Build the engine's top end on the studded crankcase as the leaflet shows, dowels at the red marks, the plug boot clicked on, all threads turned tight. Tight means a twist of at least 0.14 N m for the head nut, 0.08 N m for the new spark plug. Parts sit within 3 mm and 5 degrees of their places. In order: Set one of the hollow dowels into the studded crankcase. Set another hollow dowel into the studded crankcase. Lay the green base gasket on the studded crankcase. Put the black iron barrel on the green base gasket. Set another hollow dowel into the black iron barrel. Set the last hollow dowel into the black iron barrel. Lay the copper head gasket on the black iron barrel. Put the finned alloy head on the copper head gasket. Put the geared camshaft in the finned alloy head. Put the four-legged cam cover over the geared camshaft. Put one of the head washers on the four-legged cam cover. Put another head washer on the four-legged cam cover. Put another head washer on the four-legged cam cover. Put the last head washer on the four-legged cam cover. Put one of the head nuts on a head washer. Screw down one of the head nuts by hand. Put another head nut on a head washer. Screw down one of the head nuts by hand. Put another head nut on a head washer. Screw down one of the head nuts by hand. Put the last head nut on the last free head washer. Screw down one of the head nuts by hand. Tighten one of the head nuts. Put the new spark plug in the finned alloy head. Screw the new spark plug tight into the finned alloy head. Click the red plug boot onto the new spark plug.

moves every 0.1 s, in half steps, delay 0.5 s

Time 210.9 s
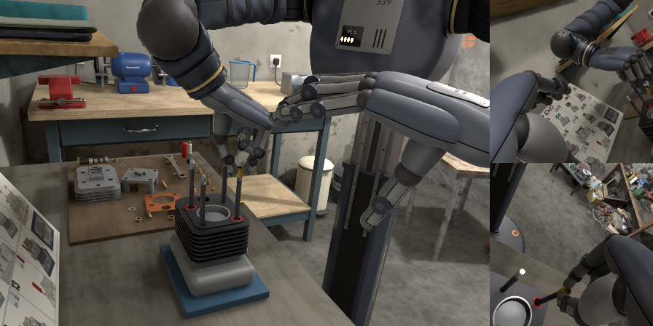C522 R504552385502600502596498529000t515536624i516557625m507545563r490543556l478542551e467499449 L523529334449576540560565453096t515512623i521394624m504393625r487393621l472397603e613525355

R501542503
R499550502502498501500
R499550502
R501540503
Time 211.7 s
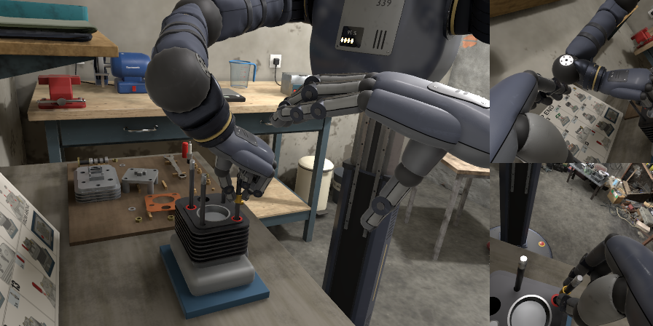C522 R504565384493597525596500529000t516536624i516557625m507545563r490543556l478542551e480504437 L524529334449576540560565453096t515512623i521394624m504393625r487393621l472397603e613525355

Rt500499500i500499500
Rt500498500i500502500
Rt500497500i500503500
Rt500497500
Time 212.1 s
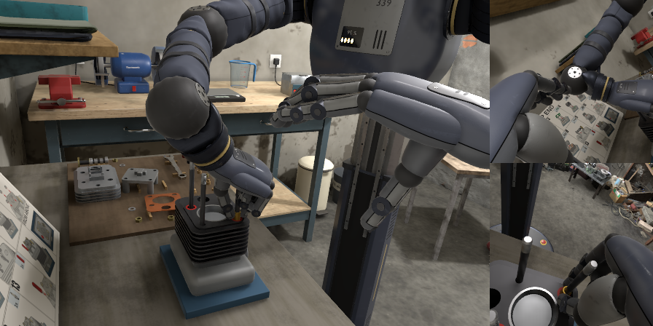C522 R504571384492597525596500530000t516536624i516557625m507545563r490543556l478542551e482507437 L524529333449576540560565453096t515512623i521394624m504393625r487393621l472397603e613525355

hold
Ri499501500
hold
Rt500497501
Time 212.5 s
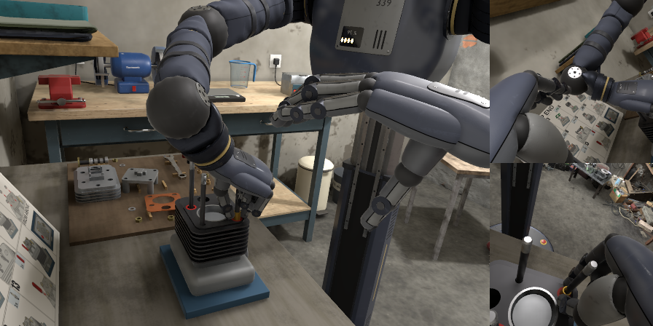C522 R504571384492597525596500530002t515535624i516558625m507545563r490543556l478542551e482507437 L524529334449576540560565453096t515512623i521394624m504393625r487393621l472397603e613525355

hold
Ri499502500
Ri500501500
Rt500497501
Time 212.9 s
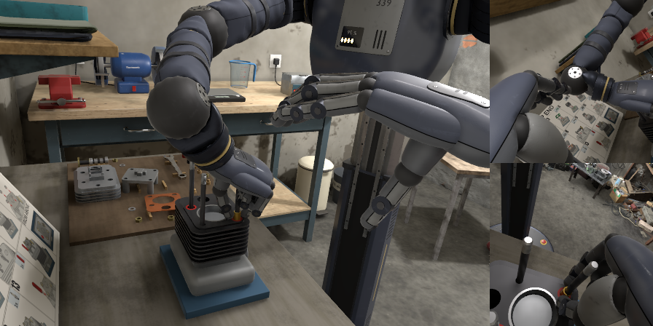C522 R504571385492597525596500530004t515533623i516560625m507545563r490543556l478542551e482507437 L524529334449576540560565453096t515512623i521394624m504393625r487393621l472397603e613525355

hold
hold
R499500497t500496501
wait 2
Rt499501501i500498501m500498512r500497510l501497509
Rt499504500i500497500
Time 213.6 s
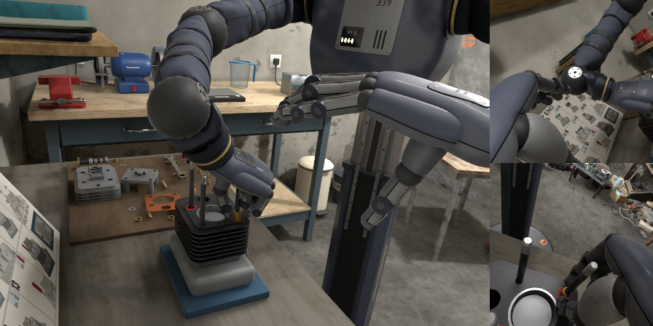C522 R504571385492597525595500530006t515533624i516562625m507545563r490543556l478542551e482507437 L524529334449576540560565453096t515512623i521394624m504393625r487393621l472397603e613525355

Rt499505500i500496500
Rt499506500i501495500r500500503l500500502
Rt499505500
Rt499502499i500498499
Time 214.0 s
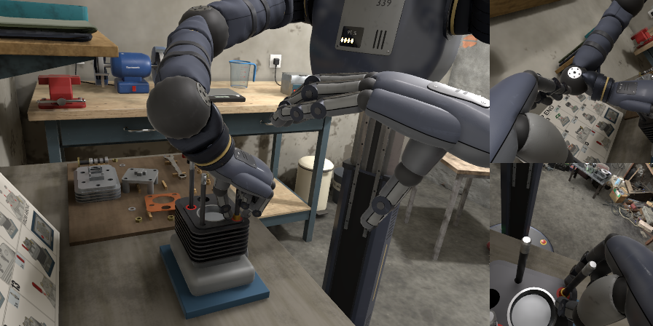C522 R504571384492597525596500530007t516531624i516562625m507545563r490543556l478542551e483507437 L524529334449576540560565453096t515512623i521394624m504393625r487393621l472397603e613525355

Rt500507497i501494497m500500498r500500499l500500498
Rt500511496i501490496m500500497r500500497l501500497
Rm500500497
Rm500500497r500500497l501501497
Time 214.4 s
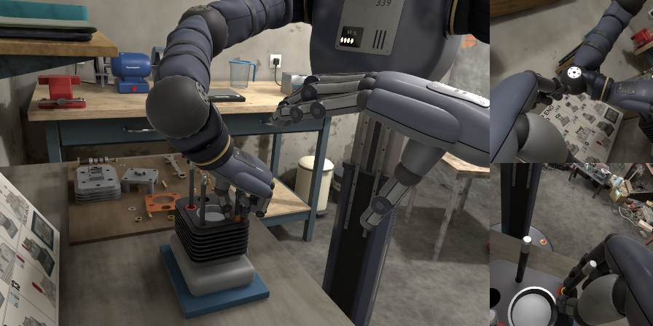C522 R504571384492597525596500530002t516534625i516559625m507543574r490540565l479539560e483507437 L524529334449576540560565453096t515512623i521394624m504393625r487393621l472397603e613525355

Rm500500497r500500497
Rt501510497m500500497l500500498
Rm500500497r500500497l500500498
R500500500
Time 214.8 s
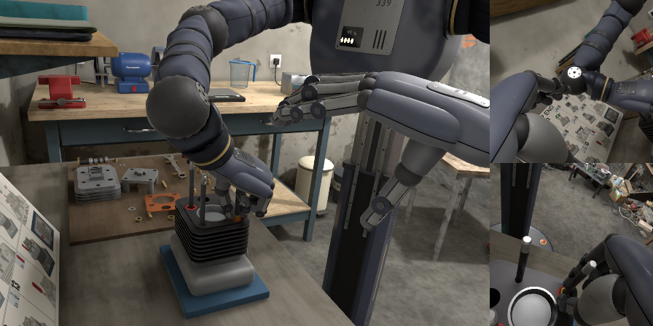C522 R504571384492597525596500530000t516536624i516557625m507543573r490540565l479539558e483507437 L524529334449576540560565453096t515512623i521394624m504393625r487393621l472397603e613525355

R499498502m500500497r500501497l500501498
R501496504t500508498i501493498m500500497l500501498e493490502
R501500503t500505499i500496499
R499506502i500498500m500501499r499501500l500501500
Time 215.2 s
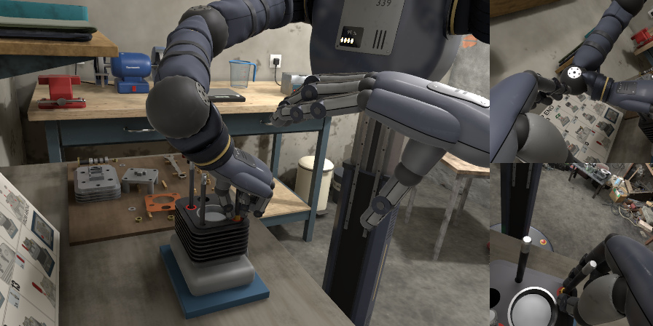C522 R504571384492597525596500530000t516536624i516557625m507543569r490540561l479540555e483507437 L524529334449576540560565453096t515512623i521394624m504393625r487393621l472397603e613525355

Ri500498499m500501501l500500501
Rt501504499m500500501r500501501
Rt500502499i500498499m500499500r501500500l500499500
Rt500499500i500501500l500500499
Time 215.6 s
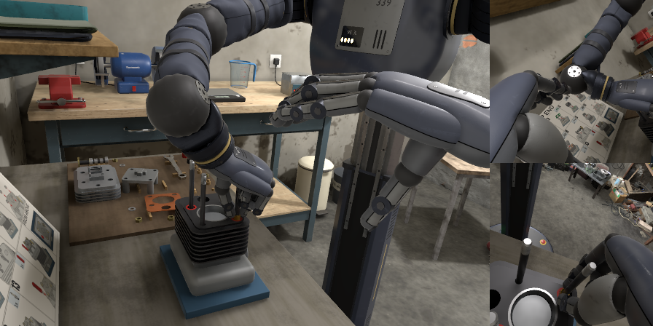C522 R504570384492597525596500530000t515536624i516556625m507544565r490541558l479541552e482506437 L524529333449576540560565453096t515512623i521394624m504393625r487393621l472397603e613525355

Rt500498500i500502500r500499499
R499504502t500496500i500503500
Rt500495500i499504500
Rt500494500i499504500m500500502r500500503l500500502
Rr500500504l500499503
Rt500495500m499500507
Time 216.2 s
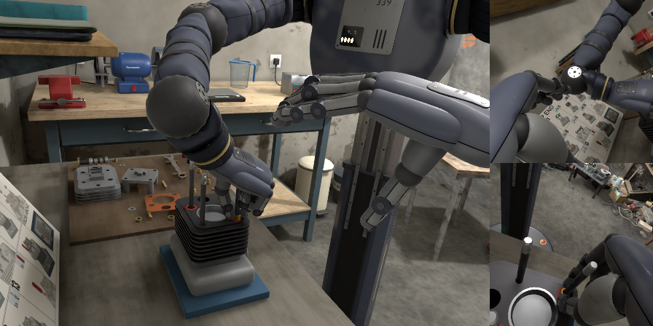C522 R504571384492597525596500530001t515535625i516558625m507544565r491542558l478540553e482506437 L524529334449576540560565453096t515512623i521394624m504393625r487393621l472397603e613525355

Rt499496501l501498503
Rt499496501r500500502l501499503
Rt499498501m500501503r500499505l501500504
Rt500504499i501495499m500500501r500500503l500500502
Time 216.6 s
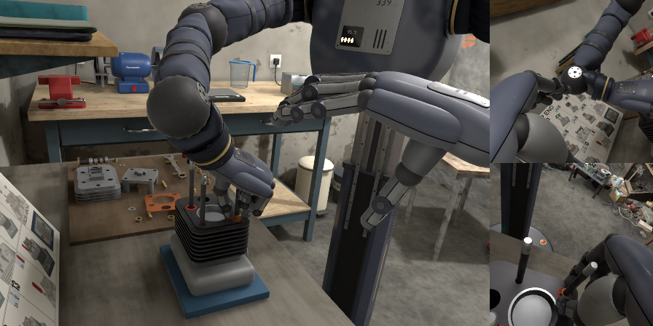C522 R504571385492597525596500530005t516532624i515562625m507543566r490541558l478541553e482506437 L524529334449576540560565453096t515512623i521394624m504393625r487393621l472397603e613525355

R498500499t499500500i500500501m500500502r500500502l500500502
R501486498i500501500
R504468493t499498501r500500501
R507454483498504499500
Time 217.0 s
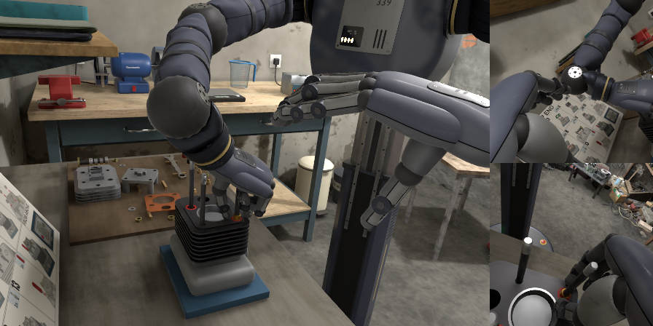C522 R504571385492597525596500530008t516530624i515563625m506543572r490541562l479539557e482506437 L524529334449576540560565453096t515512623i521394624m504393625r487393621l472397603e613525355

R515450471496508499500
R527460454492514498500
R538474445488520498500i499501501
R547488462484528499500
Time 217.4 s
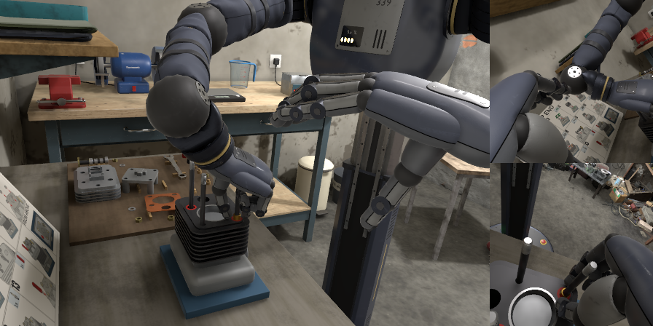C522 R504570384492597525596500530007t515531624i516563626m506543574r490540565l478539559e482506437 L523529334449576540560565453096t515512623i521394624m504393625r487393621l472397603e613525355

R550500493480532498500i500501500e440502544
R540512532480530498500
R531520562482528497500t500499500i500501500
R526524577486524498500
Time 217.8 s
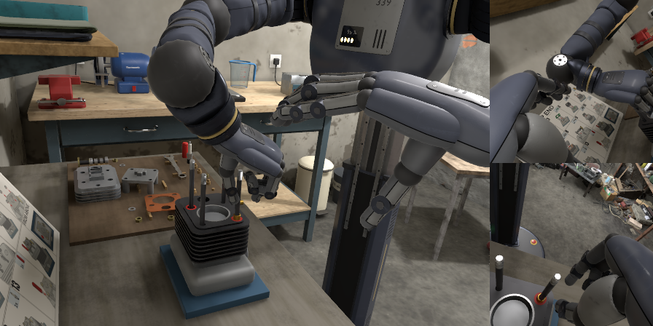C522 R507560378495597522597500524009t515529625i516563625m506543575r490540566l479539560e484502434 L523529334449576540560565453096t515512623i521394624m504393625r487393621l472397603e613525355

R523526581487520500500e434508584
R522528582489518501500
R519530586489520501500i500501500
R515534593487522500500
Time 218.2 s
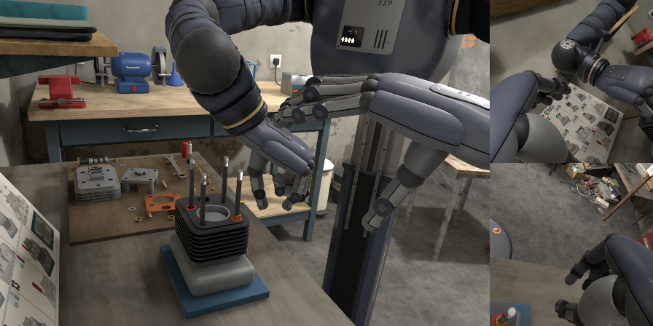C522 R517560373498599511600501505009t515529625i515564625m506543575r490540566l478539560e476502441 L524529333449576540560565453096t515512623i521394624m504393625r487393621l472397603e613525355

R511536598487524502500
R504540600484526503500
R497544597482530505500t501499500i500501500
R484548591481534507500
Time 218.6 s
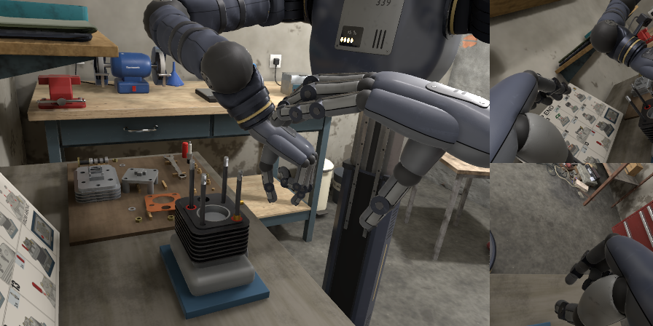C522 R522565389499600501599501488011t514528625i515565626m506543575r490540566l479539560e461505459 L523529334449576540560565453096t515512623i521394624m504393625r487393621l472397603e613525355

R470550583480538510500t500499500
R454550574479544514500
R444550566476546518500t500499500i500501500
R451544570477546520500
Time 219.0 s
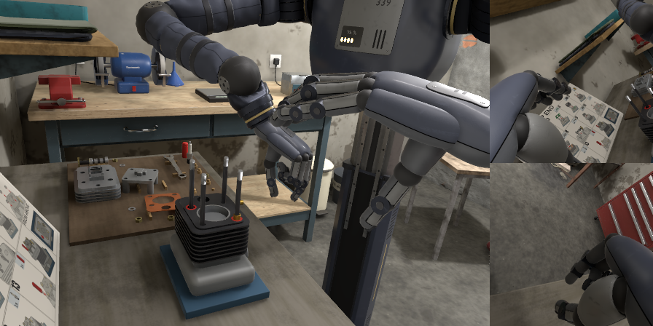C522 R525574411496599489595501468011t514528625i515565626m506543575r490540566l479539560e453507479 L523529334449576540560565453096t515512623i521394624m504393625r487393621l472397603e613525355

R465536579481546521500
R484526585485542522500i499501500
R499518590487538523500
R505518579488532519500
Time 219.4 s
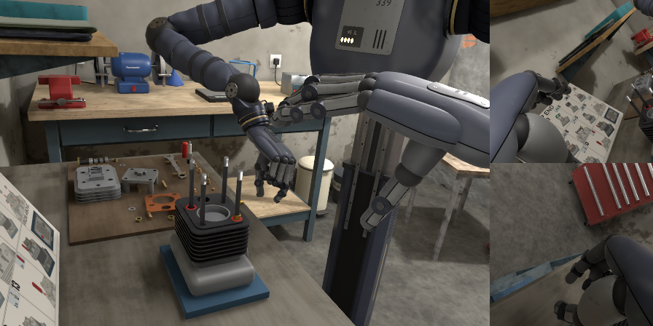C522 R521583427487597479584500446012t515527625i516566626m506543575r490540566l479539560e453516508 L524529333449576540560565453096t515512623i521394624m504393625r487393621l472397603e613525355

R506522561491526516500
R503530537495516511500
R502534515
R501524504499502502500
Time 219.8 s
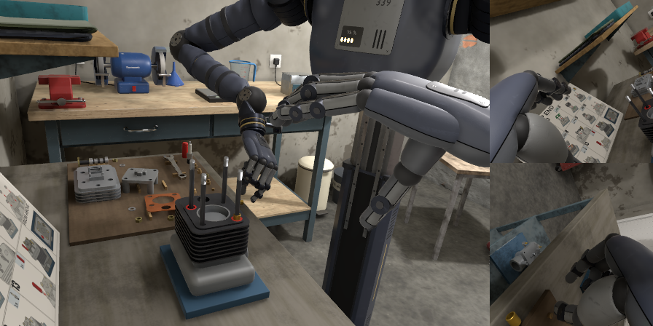C522 R511592446463589474558500419013t515527625i516567626m506543575r490540566l479539560e463522535 L523529334449576540560565453096t515512623i521394624m504393625r487393621l472397603e613525355

R500510500
hold
hold
R494502494e493500489
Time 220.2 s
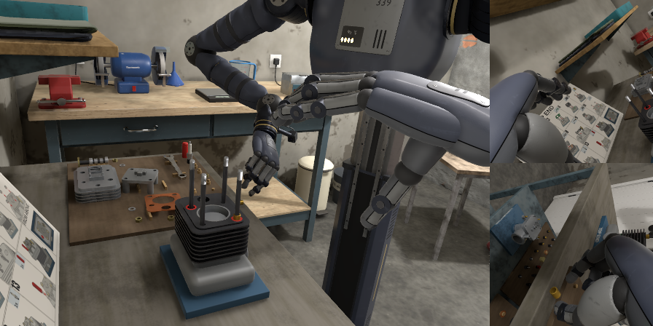C522 R512595460449583476542500409014t515527625i515567626m506543575r490540566l479539560e471526545 L524529334449576540560565453096t515512623i521394624m504393625r487393621l472397603e613525355

R488504486
R484508483
R484510483
R488510486
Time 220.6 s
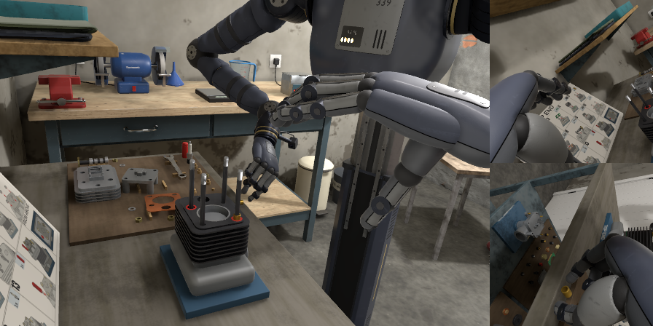C522 R512599461448582476541500409014t515527625i515567626m506543575r490540566l479539560e472527544 L524529334449576540560565453096t515512623i521394624m504393625r487393621l472397603e613525355

R492510491
R497506495
hold
Ri500501500
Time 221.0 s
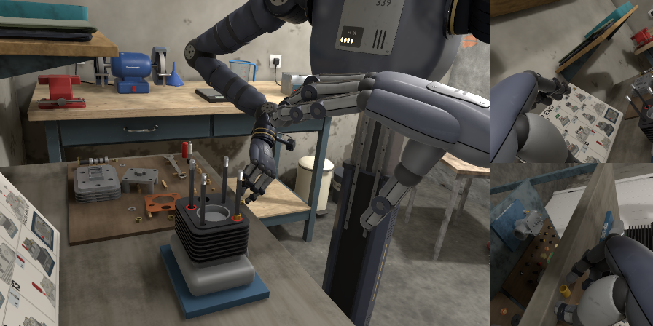C522 R509600458448582477541500409014t515527625i515567626m506543575r490540566l479539560e471527542 L523529334449576540560565453096t515512623i521394624m504393625r487393621l472397603e613525355

Rt501506500i500496500
Rt501507500i501495500
hold
R497504501t501507500i501494500
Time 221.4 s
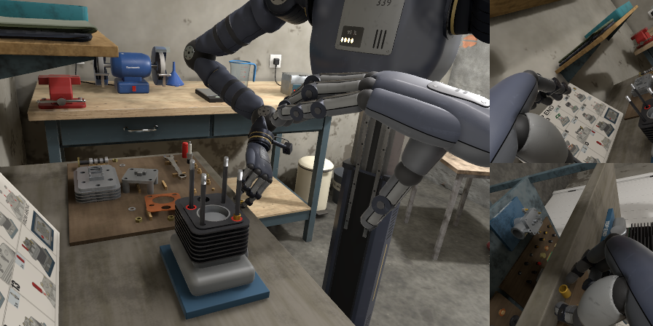C522 R508602456448582476541500409014t514526625i515566625m506543575r490540566l479539560e471528541 L524529334449576540560565453096t515512623i521394624m504393625r487393621l472397603e613525355

Rt501506500i501493500
Rt501506499i501493499
Rt500506499i501491499
Rt500505500i501491499
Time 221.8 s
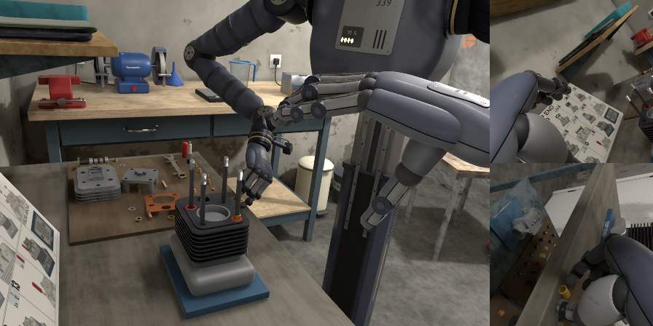C522 R508602456448582476541499409010t514529625i515565626m506543575r490540566l479539560e471528541 L524529334449576540560565453096t515512623i521394624m504393625r487393621l472397603e613525355

Rt500502499i501494498
Rt501507497i501491496m500500498r500500498l500501498
Rt502510496i502488495m500500497r500500497l501500497
Rm500500497l501501497
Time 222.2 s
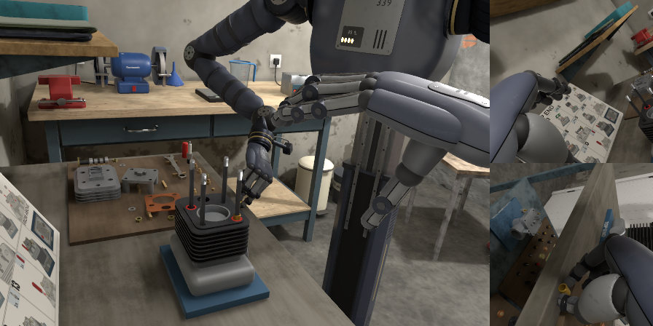C522 R508602455448582476541499409000t515537625i515561626m506543575r490540566l479539560e471528541 L524529334449576540560565453096t515512623i521394624m504393625r487393621l472397603e613525355

Rm500500497r500500497l501501497
Rm500500497r500500497
Rm500500497l500500498
Rt501507498i501491498
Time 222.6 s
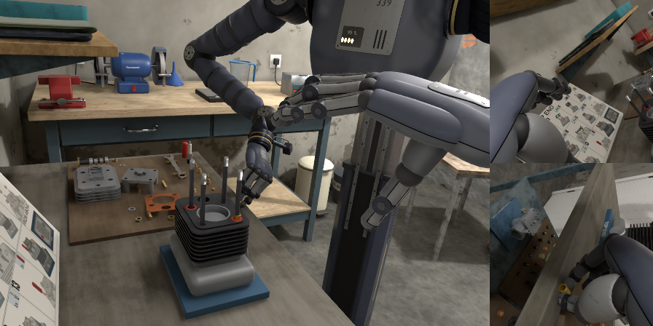C522 R508602455448582476541499409000t515538624i516559626m506543574r490540565l478539559e471528541 L524529334449576540560565453096t515512623i521394624m504393625r487393621l472397603e613525355

Rt500502499i500497499m500500501r500500501l500500501
Rt500499500i500501500m500500502
Rt500498500i500502500
Rt500497500i499504500
Rt500496500i499505500
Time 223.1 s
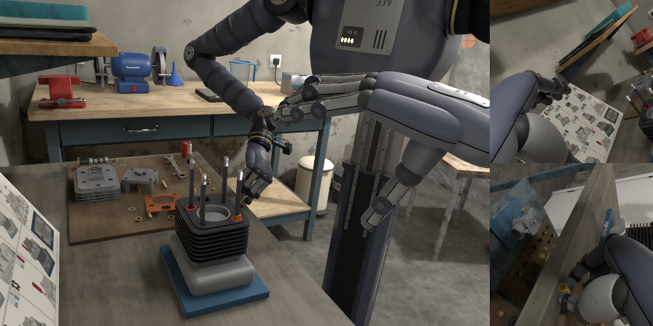C522 R508602455448582476541499409000t515538624i516559626m506544569r491540561l479540555e471528541 L524529334449576540560565453096t515512623i521394624m504393625r487393621l472397603e613525355

hold
R499504502502500501500i499506500
hold
Ri499506501
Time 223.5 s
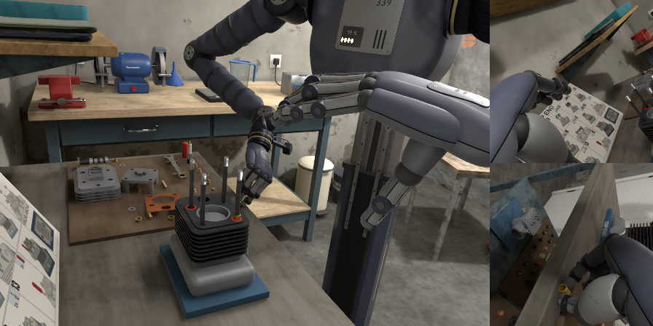C522 R508602455448582476541499409001t515536624i516560626m506544571r491540562l479540556e471528541 L524529334449576540560565453096t515512623i521394624m504393625r487393621l472397603e613525355

Ri499505501
Rt501500500i499505501
Ri499505501
hold
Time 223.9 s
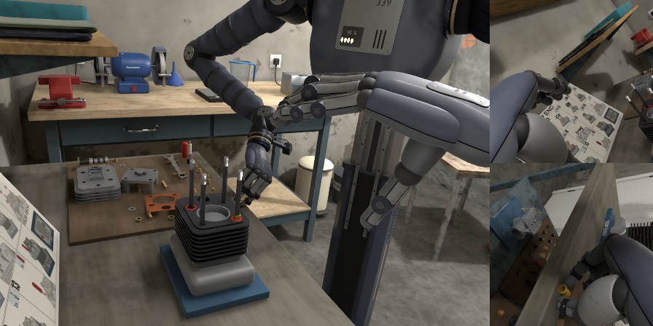C522 R507602456448582476541500409005t514533624i515561625m506544571r491540562l479540556e471528541 L524529334449576540560565453096t515512623i521394624m504393625r487393621l472397603e613525355

hold
R499500502504502501500
R501498503506504502500
R504502501506504502500
R504504501506504502500
hold
Ri500500501
